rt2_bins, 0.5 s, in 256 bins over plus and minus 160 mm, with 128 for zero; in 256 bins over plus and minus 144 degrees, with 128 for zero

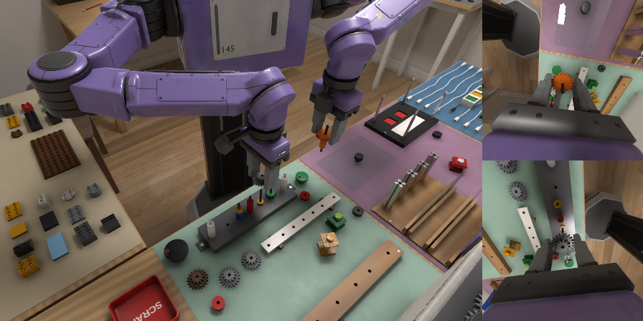R 431 -76 921, 0 0 -100, -94 -35 0, 42. L 386 98 965, 0 0 -100, 95 33 0, 42. Base. Camera 829 -254 1404, -67 22 -71, 31 95 0

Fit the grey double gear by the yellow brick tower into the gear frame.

0 128 128 106 128 128 128 167 128 128 128 128 128 128 167 128 128 128
